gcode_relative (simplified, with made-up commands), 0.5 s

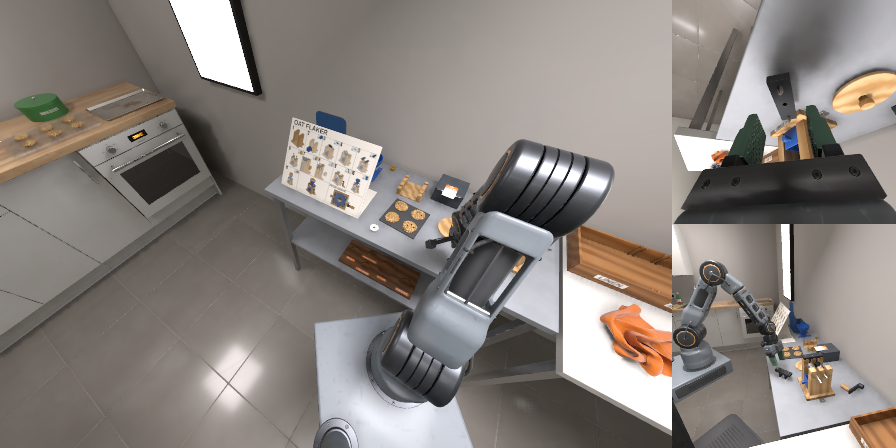R 344 -302 99, 2 -34 -94, 100 6 0, 52. Base. Head -7 52. Camera 14 158 738, 61 -7 -79, -12 -99 0

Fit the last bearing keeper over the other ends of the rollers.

G91 G1 X0.1 Y-16.1 Z-42.7 A0.4 B0.4 C0.9 S51.8
